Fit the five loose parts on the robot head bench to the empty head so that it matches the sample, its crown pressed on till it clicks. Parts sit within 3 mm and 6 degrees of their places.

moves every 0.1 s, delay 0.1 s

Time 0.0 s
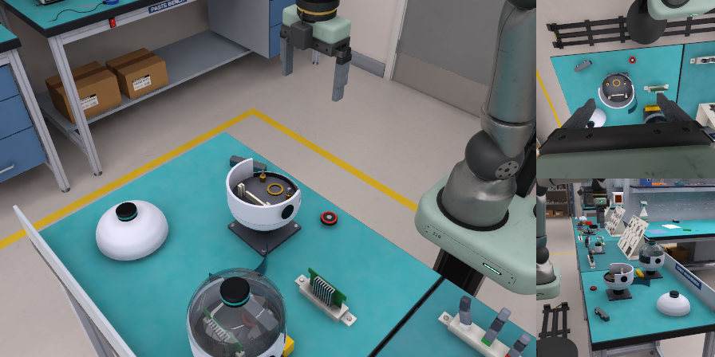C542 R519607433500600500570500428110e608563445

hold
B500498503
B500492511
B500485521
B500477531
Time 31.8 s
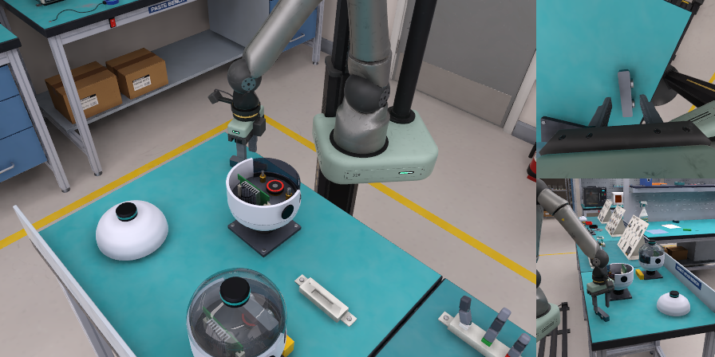C542 R486688481500600500540500592050e546564500

R500506500
R500512500
R500516500
R500516501e487504494
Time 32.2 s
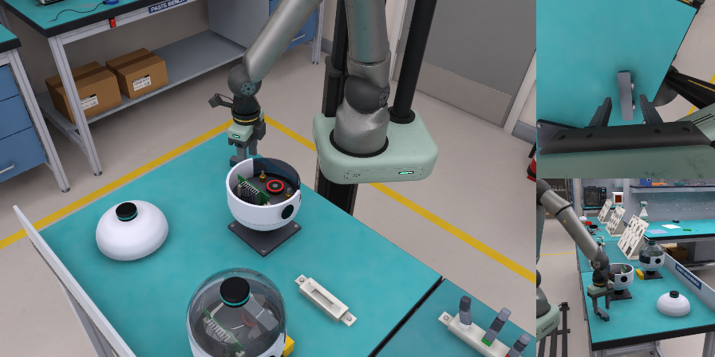C542 R486693481500600500540500592050e543566497

R500513501
R500507500
R500503499
R500502500
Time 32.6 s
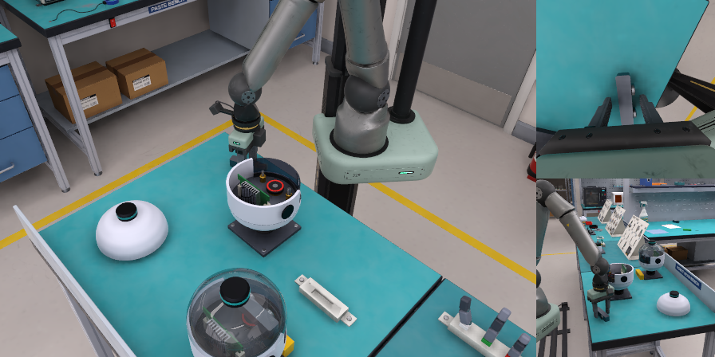C542 R486697481500600500540500592050e540567496

hold
hold
R500499500500500500460
R500500500500500500460
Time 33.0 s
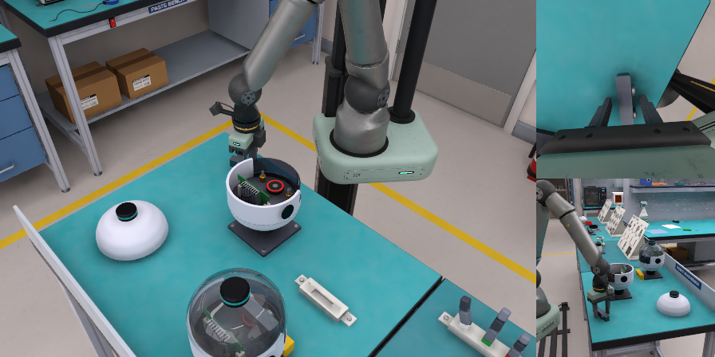C542 R486697481500600500540500592021e540567496

R500500500500500500468
hold
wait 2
R501493499
R501483498500501500500
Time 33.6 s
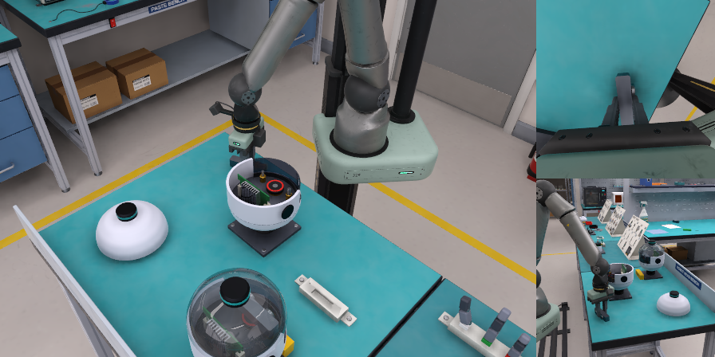C542 R487696481500600500540500592021e541566496

R502470494500502500500
R504461488500504500500
R506455483500506500500
R508454479500508500500
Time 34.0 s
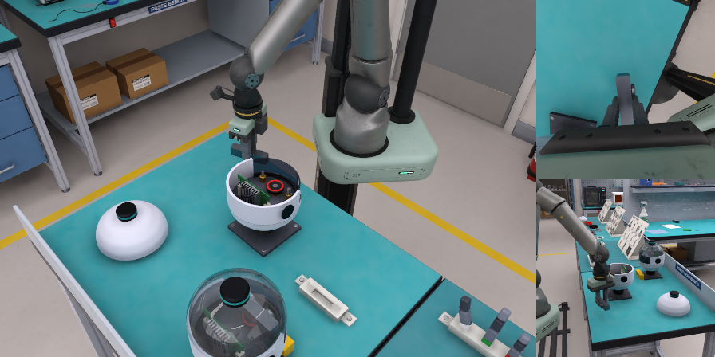C542 R488679476500600500545500589021e552563505

R509456475500509500500
R511459471500509500500
R513464466500509499500
R514469462500509499500
